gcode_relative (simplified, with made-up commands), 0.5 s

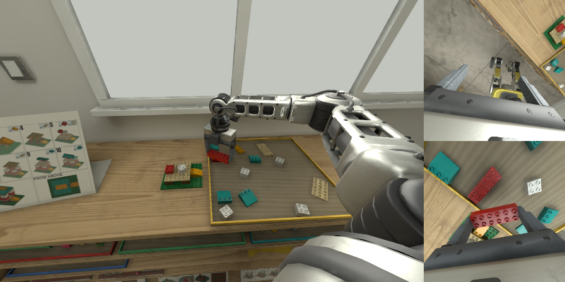R 465 -311 87, 0 0 -100, -90 -43 0, 95. L 338 221 397, 0 0 -100, 0 -100 0, 110. Base. Head -33 35. Camera 114 -48 459, 69 -45 -57, -54 -84 0

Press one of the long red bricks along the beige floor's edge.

T1 G91 G1 X62.1 Y99.5 Z3.2 A-0.1 B0.1 C26.6 S84.5
